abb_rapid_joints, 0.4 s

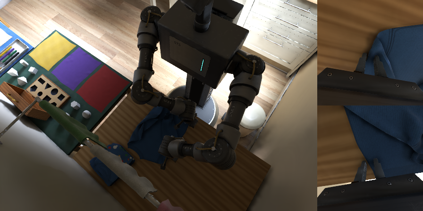R joints 79 -24 -111 91 -70 -7 25, 292 136 795, -7 4 -100, -1 -100 -4, 21. L joints 91 16 -124 93 -56 -1 -14, 515 159 796, 1 0 -100, -1 -100 0, 22. Torso joints 738. Base. Camera 618 267 1949, -25 -28 -93, -60 79 -8
T_ROB_R: MoveAbsJ [79.3,-23.8,-111.1,90.6,-69.6,-7.2,24.7], vmax, fine, tool0;
T_ROB_R: g_MoveTo 21.2;
T_ROB_L: MoveAbsJ [90.6,16.3,-123.6,92.8,-56.3,-1.2,-14.5], vmax, fine, tool0;
T_ROB_L: g_MoveTo 22.0;
Set_torso [737.7];
Set_base [0.0,0.0,0.0];

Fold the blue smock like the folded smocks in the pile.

T_ROB_R: MoveAbsJ [78.7,-23.5,-110.5,90.9,-71.2,-7.7,24.8], vmax, fine, tool0;
T_ROB_R: g_MoveTo 15.0;
T_ROB_L: MoveAbsJ [90.4,15.7,-123.5,92.4,-56.4,-1.1,-14.2], vmax, fine, tool0;
T_ROB_L: g_MoveTo 15.8;
Set_torso [736.6];
